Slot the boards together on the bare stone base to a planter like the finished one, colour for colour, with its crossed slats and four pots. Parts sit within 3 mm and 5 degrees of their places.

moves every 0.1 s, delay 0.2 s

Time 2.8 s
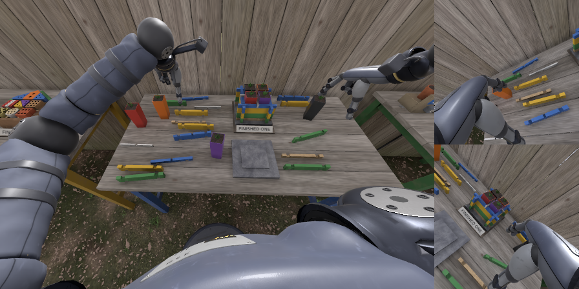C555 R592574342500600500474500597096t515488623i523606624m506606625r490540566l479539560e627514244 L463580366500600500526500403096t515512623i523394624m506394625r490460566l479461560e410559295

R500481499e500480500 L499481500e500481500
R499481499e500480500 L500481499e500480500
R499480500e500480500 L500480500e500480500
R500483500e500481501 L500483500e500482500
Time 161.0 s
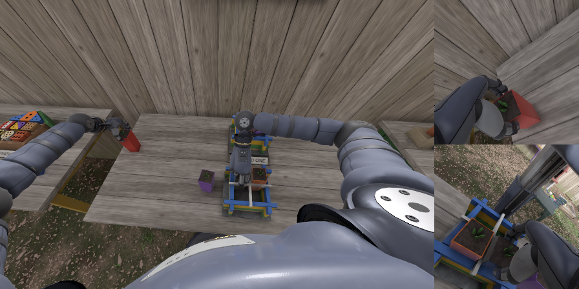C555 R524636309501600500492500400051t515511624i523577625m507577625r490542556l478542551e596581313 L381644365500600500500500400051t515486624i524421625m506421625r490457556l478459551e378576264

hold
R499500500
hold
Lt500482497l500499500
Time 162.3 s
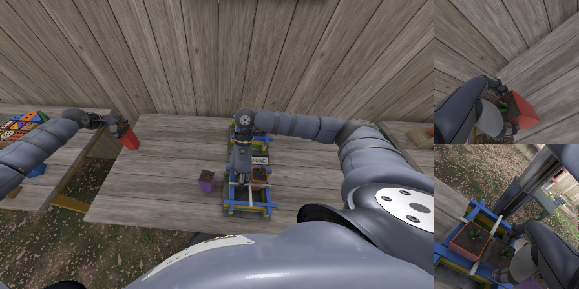C555 R524632309501600500491500400061t514506625i523582625m507582626r490542556l478542551e597580313 L386635363500600500493500400051t515487624i524421625m506421625r490457556l478458551e376573261

R483487500500525500500r500500504l500500503 L551493475500522500500
R479491500500529501500t501501500r500500503l500500503e506496497 L551492475500521500500
R477495500500531501500r500500502l500500502 L549494475499521500500
R477498500500532501500r500500502 L545495478499520499500
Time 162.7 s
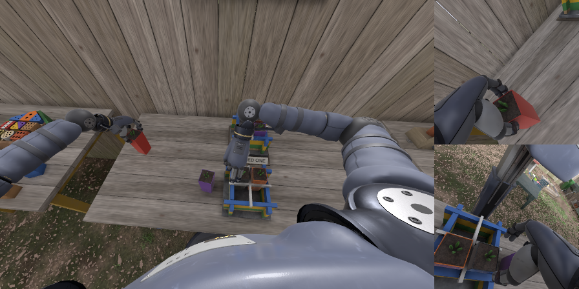C555 R518625309501600500461500408070t514504625i523589625m507589625r490542562l478540556e598578313 L406631353500600501463501407051t515487624i523421625m506421625r490457556l478458551e372571256

R477501500500532501500l501500501 L534496483499515499500
R477502500500532500500r500499501l501500501 L524496488500510500500
R477502499500532500500r500499501 L512497494500505500500
R477502499501532501500l500499501
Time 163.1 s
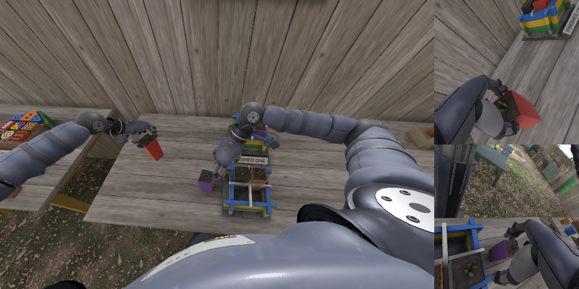C555 R506624309501600499419500441070t515504625i523589625m507589625r490542564l479540558e601578311 L424629344500600501439500420051t515487624i523421625m506421625r490457556l478458551e372572256

R477502499501532501500r500499501
R477503499500532500500
R478503499500532500500
R479504500501530500500
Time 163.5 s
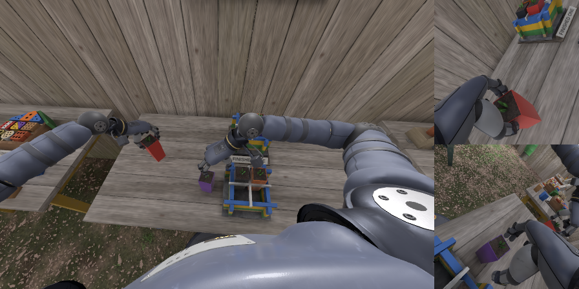C555 R497625309500600500402500480070t515504625i523589625m507589625r490540565l478539559e600580310 L425629344500600500438500421051t515487624i523421625m506421625r490457556l478458551e372572256

R483509500501524501500
R488517499500517501500
R495523499500509500500
R499524500
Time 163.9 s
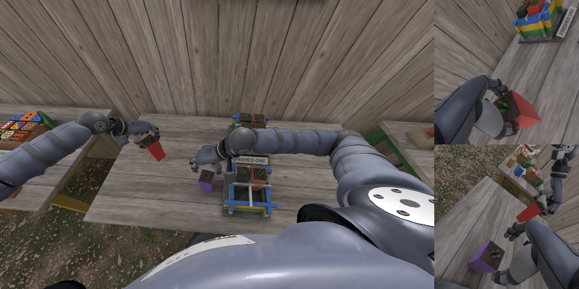C555 R489628309500600500402500520070t515504625i523589625m507589625r490540566l478539559e593588311 L425629344500600500438500421051t515487624i523421625m506421625r490457556l478458551e372572256

R500515500500501500500
hold
hold
hold
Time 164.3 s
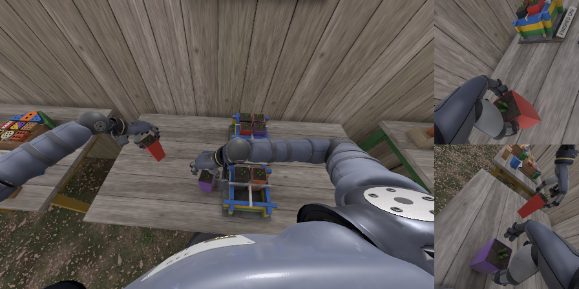C555 R488636309500600500403500526070t515504625i523589625m507589625r490540566l478539559e592594308 L425629344500600500439500421051t515487624i523421625m506421625r490457556l478458551e372572256

R501504500
R501508500
R501509499
R501507500
R500504500
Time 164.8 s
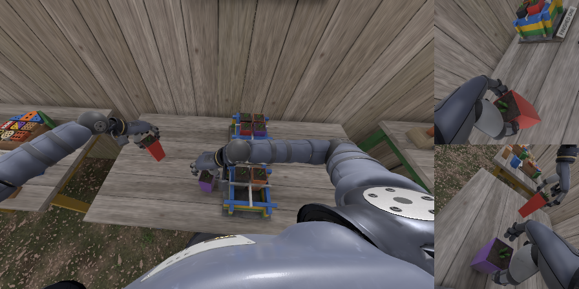C555 R488638309500600500403500526070t515504625i523589625m507589625r490540566l478539559e592595307 L425629344500600500439500421051t515487624i523421625m506421625r490457556l478458551e372572256

Re500498501
hold
hold
R501501500501501500500t500504500i501495500m500496500
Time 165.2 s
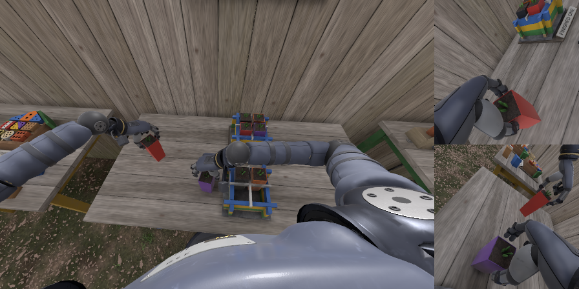C555 R488640308500600500403500525070t515504625i523589625m507589625r490540566l478539559e592595307 L425629344500600500439500421051t515487624i523421625m506421625r490457556l478458551e372572256

R501502500m500495500
Rt500504500i500495500m500495500
Rt500504500i500495500m500495500
Rt500504500i500495500m500495500
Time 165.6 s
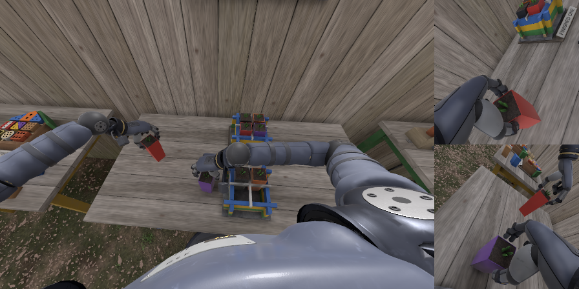C555 R488641309500600501404500526064t515507625i524585625m507586625r490540566l478539559e592595306 L425629344500600500439500421051t515487624i523421625m506421625r490457556l478458551e372572256

Rt500504500i500495500m500495500 L501499497500501500500
Rt500504500i500501500m500495500 L506496485500503500500
R500500499t500499500i499500500m500499500 L511493470500506500500
Rt500506500i499496500m500497499 L518489456500509500500
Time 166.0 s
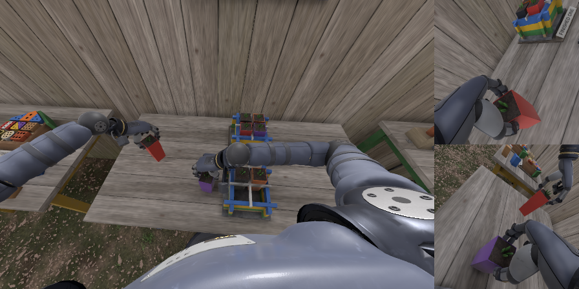C555 R488641309500600501404500526054t515511625i524580625m507581626r490540566l478539559e592595306 L425629343500600500438500421051t515487624i523421625m506421625r490457556l478458551e372572255

Rt500513498i499492499m499494498r500500497l501500497 L524487447500511500500
Rt501518498i500491499m499492498 L528486445500513500500e490491477
Rr500500497 L531486448499513500500e492491483
Rt501518498i500490499m500490498r500500497l501501497 L533485453499513500500e496494491
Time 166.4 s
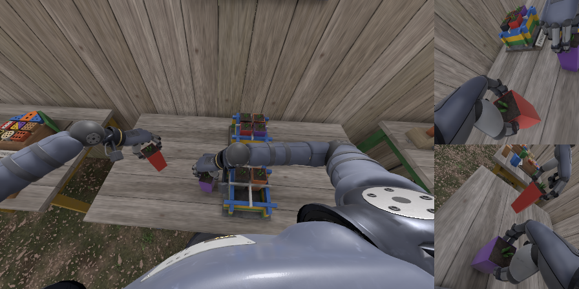C555 R488641309500600501404500526052t515512625i523579625m506579625r490540565l478539559e592595307 L432625326500600501429500430051t515487624i523421625m506421625r490457556l478458551e368570246

R501498500 L535486458499513500500e498496498
R501486501500499500500r500500497 L538486463499513499500
R502472504500496500500i499491499m500491498r500501497l500500498 L541486467500514499500
R506462511500490500500 L543485472500514500500
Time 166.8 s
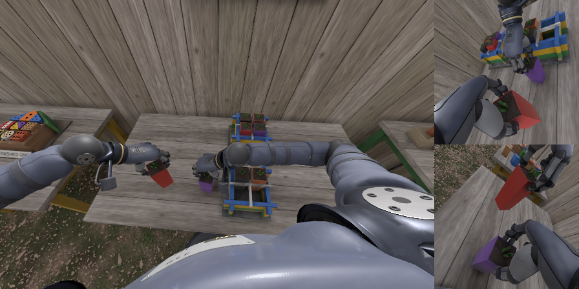C555 R488641308500600501404500526051t515513624i524578625m506579625r490540561l479540555e592595307 L446619305500600501416500445051t515487624i523421625m506421625r490457556l478458551e365567241

R511456518500483499500 L545485476499513500500
R514455523500478499500r500501498l500501498 L548486481499513500500
R514457525499476500500 L550486485500513500500t502482497
R514459525499476500500 L552485489500513500500
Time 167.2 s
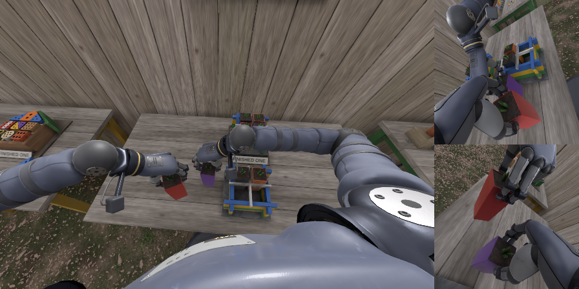C555 R491626313501600501401501512051t515512625i524578625m507579625r490541558l479540553e595585312 L465613292500600500407500463051t515487624i523421625m506421625r490457556l478458551e370569253

R515463525500475500500r499501499l500501499 L554485494500513499500e544498555
R516477526500473500500 L556486499500512499500
R516491527499473500500 L558486502500512500500
R513498523499477500500 L560486506500513500500
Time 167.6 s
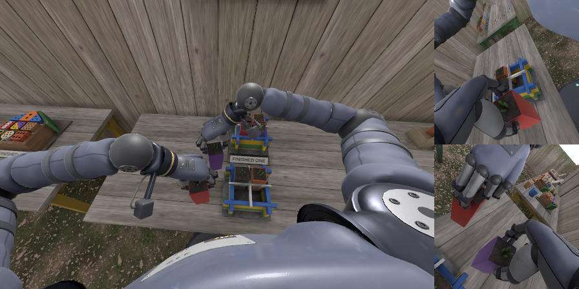C555 R497608324501600501403501475051t515512625i524578625m507579625r490542556l478541551e596573316 L488607287500600500401500483051t515487624i524421625m506421625r490457556l478458551e386570276

R509500516500484500500 L558488510500512499500
R504501507501492500500 L547496509500509499500
L533505507500506499500
R499499498 L517514504500504499500
